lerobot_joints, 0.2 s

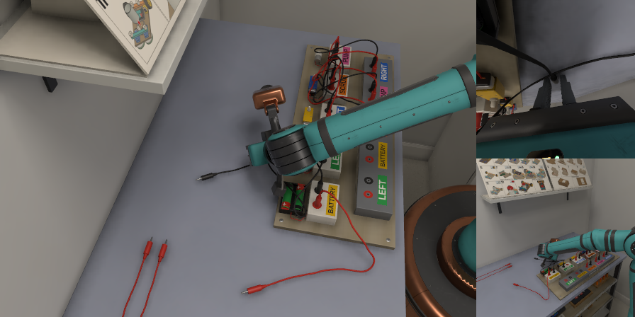R joints -3 7 111 -47 60 100, 725 -106 17, 20 -63 -75, 95 30 0, 19. Camera 797 587 852, -1 -63 -78, -100 1 0
{"j1.pos": -3.2, "j2.pos": 6.6, "j3.pos": 111.3, "j4.pos": -47.5, "j5.pos": 60.3, "j6.pos": 99.8, "grip.pos": 17}

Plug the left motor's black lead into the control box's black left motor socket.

{"j1.pos": -3.2, "j2.pos": 6.6, "j3.pos": 111.3, "j4.pos": -47.5, "j5.pos": 60.3, "j6.pos": 99.8, "grip.pos": 0}
